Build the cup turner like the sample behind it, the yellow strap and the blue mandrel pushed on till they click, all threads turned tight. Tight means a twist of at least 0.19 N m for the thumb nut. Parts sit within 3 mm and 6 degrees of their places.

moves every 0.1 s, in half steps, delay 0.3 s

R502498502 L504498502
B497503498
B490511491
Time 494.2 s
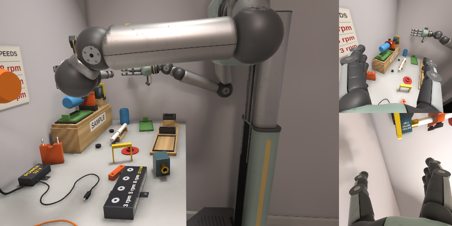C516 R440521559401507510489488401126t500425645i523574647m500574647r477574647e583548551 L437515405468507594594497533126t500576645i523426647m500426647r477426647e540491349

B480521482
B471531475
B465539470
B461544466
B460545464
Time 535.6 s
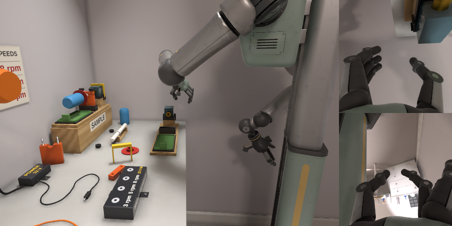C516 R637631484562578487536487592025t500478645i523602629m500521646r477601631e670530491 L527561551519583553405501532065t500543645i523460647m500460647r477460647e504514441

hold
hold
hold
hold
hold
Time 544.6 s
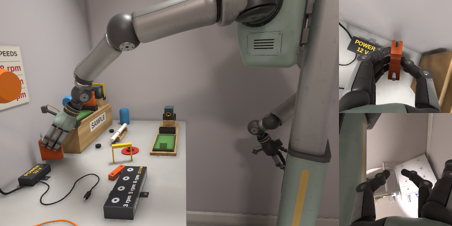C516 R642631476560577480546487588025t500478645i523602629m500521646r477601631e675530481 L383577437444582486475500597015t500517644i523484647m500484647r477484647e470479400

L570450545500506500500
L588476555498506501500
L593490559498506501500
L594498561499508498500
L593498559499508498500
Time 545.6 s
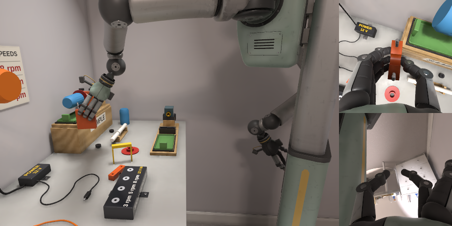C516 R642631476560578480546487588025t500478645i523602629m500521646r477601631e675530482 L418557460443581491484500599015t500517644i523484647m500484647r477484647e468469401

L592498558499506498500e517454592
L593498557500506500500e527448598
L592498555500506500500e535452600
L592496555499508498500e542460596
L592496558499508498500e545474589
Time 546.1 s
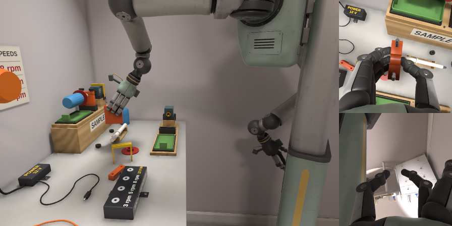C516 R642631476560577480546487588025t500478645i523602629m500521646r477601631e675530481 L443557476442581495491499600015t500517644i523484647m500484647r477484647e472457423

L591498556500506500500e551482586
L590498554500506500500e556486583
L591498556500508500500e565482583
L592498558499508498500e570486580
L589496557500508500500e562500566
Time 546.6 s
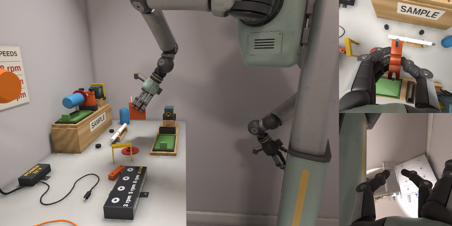C516 R642631476560578480546487588025t500478645i523602629m500521646r477601631e675530481 L467557492442581499498500600015t500517644i523484647m500484647r477484647e485450447

L588500555500508500500e560514560
L578516547500506500500
L564530539500506500500t500464478r500524489
L538548522
L516558507e514558515
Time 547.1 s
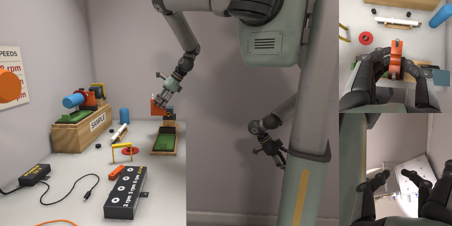C516 R642631476560578480546487588025t500478645i523602629m500521646r477601631e675530481 L493559509442581503506500600015t500517644i523484647m500484647r477484647e503451465

L503554498
L500540496
L501520497
hold
hold
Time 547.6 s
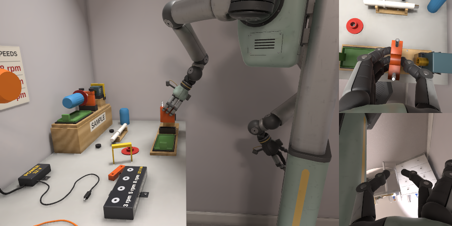C516 R642631476560578480546487588025t500478645i523602629m500521646r477601631e675530482 L498571513442581504507500600015t500517644i523484647m500484647r477484647e507463470

hold
hold
hold
L498498497
L497500495
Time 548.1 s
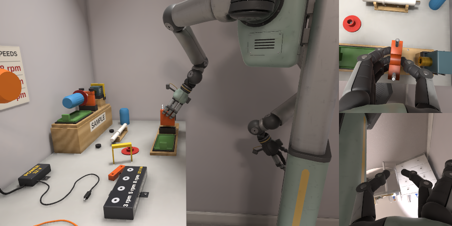C516 R642631476560578480546487588025t500478645i523602629m500521646r477601631e675530482 L499573513442581504507500600015t500517644i523484647m500484647r477484647e507464470

hold
hold
hold
L502506499497496499500
L504514500495492499500
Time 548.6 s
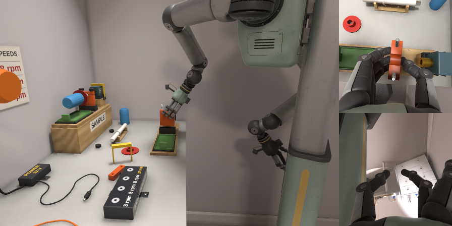C516 R642631476560578480546487588025t500478645i523602629m500521646r477601631e675530482 L498573512442582504507500600015t500517644i523484647m500484647r477484647e507464470

L503518498496494500500
L502518499498498501500
L501516497
L501514497
L501508497
hold
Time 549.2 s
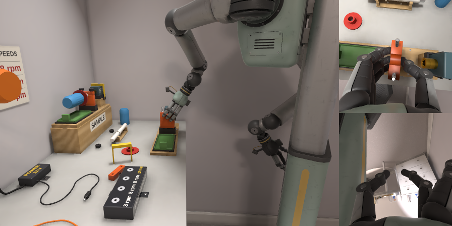C516 R642631476560578480546487588025t500478645i523602629m500521646r477601631e675530482 L498578513442582499503503600015t500517644i523484647m500484647r477484647e510468471

hold
hold
hold
L501508497
L501518497e502524499
L501522497e496532493
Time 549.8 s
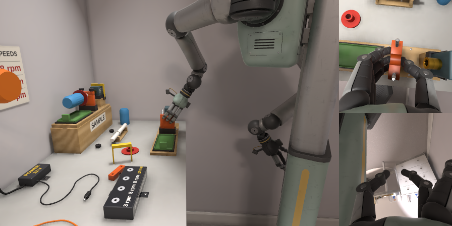C516 R642631476560578480546487588025t500478645i523602629m500521646r477601631e675530482 L498579513442582499503503600015t500517644i523484647m500484647r477484647e510469471

L501518497e496528493
L501510497t500465479i500525488m500524489
hold
hold
Lt500481491i500513495m500512495r500513495
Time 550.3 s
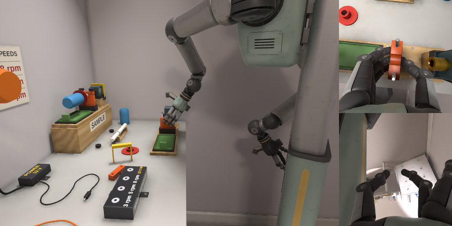C516 R642631476560578480546487588025t500478645i523602629m500521646r477601631e675530481 L498584513442582499503503600015t500517644i523484647m500484646r477484647e510475470

Lt500499500i500500501m500500501r500500501
Lt500501500i500499500m500499500r500499500
hold
L501500497t500500499i500499499m500499499r500499499
L501498497
L505484497t500504500i500495500m500495500r500495500
L510466497t500509500i500491500m500492500r500492500
L514444496i500493500m500494500r500494500
L517434497t500505501
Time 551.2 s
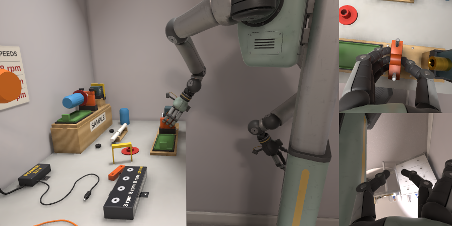C516 R642631476560578480546487588025t500478645i523602629m500521646r477601631e675530481 L499584513442582499503503600021t500520644i523482647m500481647r477481647e510475470

L515440498i500499500
L511456498e506464506
L506476499t500499500e509472507
Le504492502
L501498497
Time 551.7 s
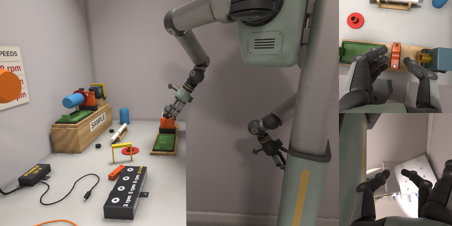C516 R642631476560578480546487588025t500478645i523602629m500521646r477601631e675530481 L502570513442582500503503600035t500528645i523474647m500475647r477475647e509464471

hold
L501496497t500501500m500499500r500499500
L501484497
L498470497500498500500e503466501
L480462493508488498500e490450492
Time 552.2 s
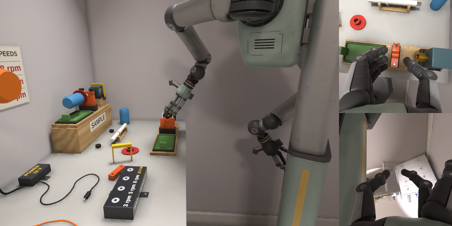C516 R642631476560578480546487588025t500478645i523602629m500521646r477601631e675530482 L503568513442582499503503600035t500527645i523474647m500475647r477475647e509463471

L458462492517476497500
L440476489523466496500
L427492487526462494500
L425498486529460494500
L426498488529458494500
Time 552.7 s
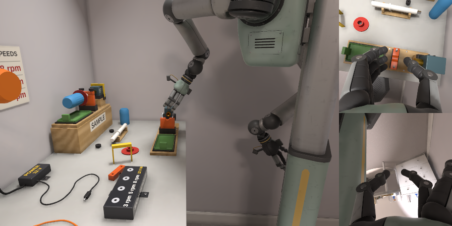C516 R643631476560578480546487588025t500478645i523602629m500521646r477601631e675530481 L497560512444583499491495599036t500528645i523474647m500474647r477474647e503455467

L428498489528456493500
L427498487526456494500
L426498488526458494500
L426498488526458494500
L426498488526458494500
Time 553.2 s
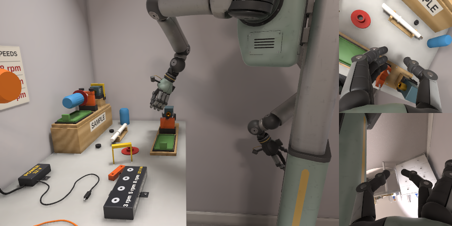C516 R642631476560578480546487588025t500478645i523602629m500521646r477601631e675530481 L475560509449586500450470581036t500528645i523474647m500474647r477474647e490455454

L426498488526456494500
L426498488524456493500
L427500487524456493500
L426500488524456493500
L428510489524456493500
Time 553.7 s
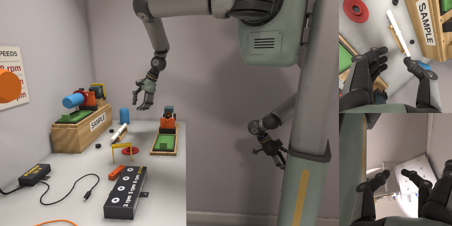C516 R642631476560578480546487588025t500478645i523602629m500521646r477601631e675530481 L454560506455589502421459546036t500528645i523474647m500474647r477474647e481459442

L444538491518466494500
L461568493512476497500
L482584497506488499500
L496582498
L503564498
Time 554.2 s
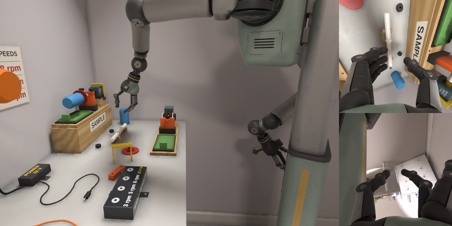C516 R642631476560578480546487588025t500478645i523602629m500521646r477601631e675529481 L438566504459591503409459511036t500528645i523474647m500474647r477474647e478468438

L503540498
L502518499
hold
L502498499
hold
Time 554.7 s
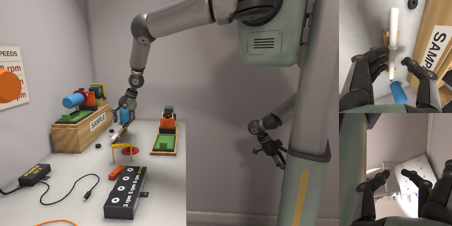C516 R642631476560578480546487588025t500478645i523602629m500521646r477601631e675529481 L437583503459591503409459507036t500528645i523474647m500474647r477474647e481478440

hold
hold
hold
L504498500
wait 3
L501488497
L501478497
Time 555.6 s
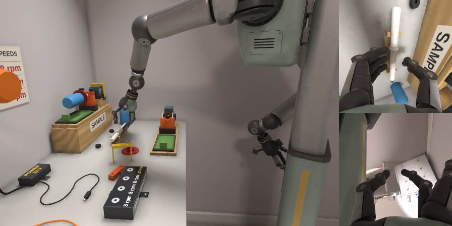C516 R642631476560578480546487588025t500478645i523602629m500521646r477601631e675529481 L437584504459591503409459507036t500528645i523474647m500474647r477474647e481478440

L499480498
L498494497501498502500
L499508498
L499514498
L502510499
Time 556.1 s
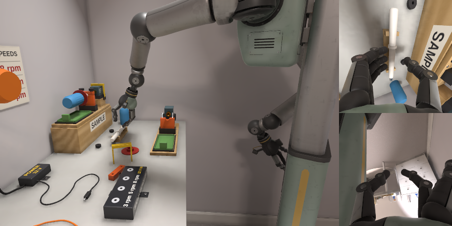C516 R642631476560578480546487588025t500478645i523602629m500521646r477601631e675529481 L436581504459591503409459506036t500528645i523474647m500474647r477474647e481476440

hold
hold
hold
L497508499
L495520499
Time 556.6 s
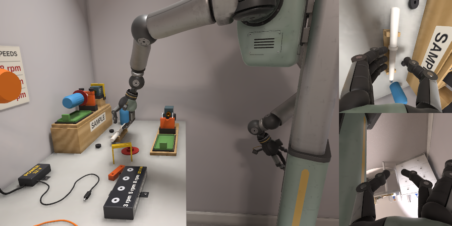C516 R642631476560578480546487588025t500478645i523602629m500521646r477601631e675529481 L436583504458591503409458506036t500528645i523474647m500474647r477474647e481478440

L495526499500502500500
L495528499
L495528499
L496528498
L495524499
L496522500
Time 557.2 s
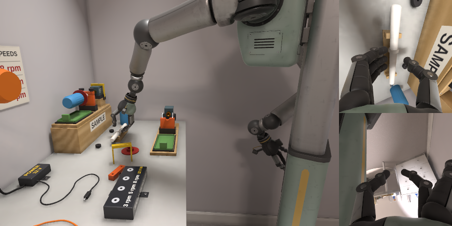C516 R642631476560578480546487588025t500478645i523602629m500521646r477601631e675529481 L435589504459591503409458507036t500528645i523474647m500474647r477474647e484483442

L497512499
hold
hold
Lt500498500i500502500m500502500r500502500
L501498497t500495500i500506500m500505500r500505500
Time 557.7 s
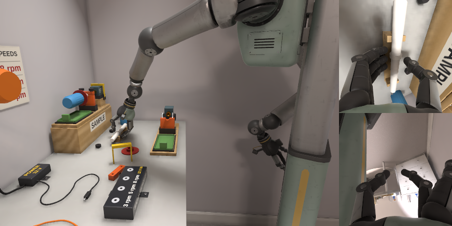C516 R642631476560578480546487588025t500478645i523602629m500521646r477601631e675529481 L433595504458591503409458507036t500528645i523474647m500474647r477474647e486487444

Lt500495500r500505500
Lt500495500i500506500m500505500r500505500
Lt500495500i500506500m500505500r500505500
Lt500495500i500506500m500505500r500505500
Lt500495500i500506500m500505500r500505500
Lt500495500i500501500m500505500r500505500
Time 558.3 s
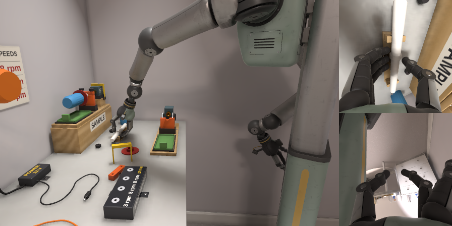C516 R642631476560578480546487588025t500478645i523602629m500521646r477601631e675529481 L433595504458591503409458507026t500523645i523481647m500479647r477479647e486487444

Lt500500499m500505500r500505500
L502496499t500493498i500506498m500504499r500504499
L501482497t500477489i500515494m500511495r500512495
L499462498t500464479i500522491m500519491r500519491
L500436500t500461475i500523490m500521490r500522490
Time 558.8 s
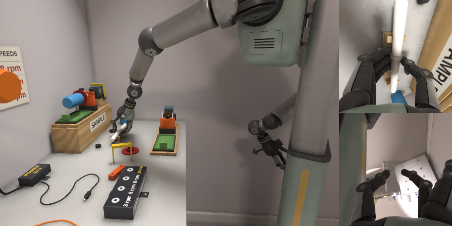C516 R642631476560578480546487588025t500478645i523602629m500521646r477601631e675530481 L433595504458591503409458507018t500520645i523483647m500484647r477485647e486487444

L502414499m500521490
L501398497i500523489
L505396497r500522489e478428478
L526404494501500502500t500463477e481434479
L550422487500500504500e483444475
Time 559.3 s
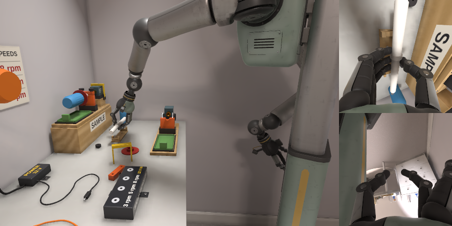C516 R642631476560578480546487588025t500478645i523602629m500521646r477601631e675529481 L433580504458591504409458507014t500517644i523485647m500485646r477485647e480475439

L576454483500500507500
L595482479500500507500
L604498476500500507500
L604500476501500509500e508490521
L605502478501500509500e523470547
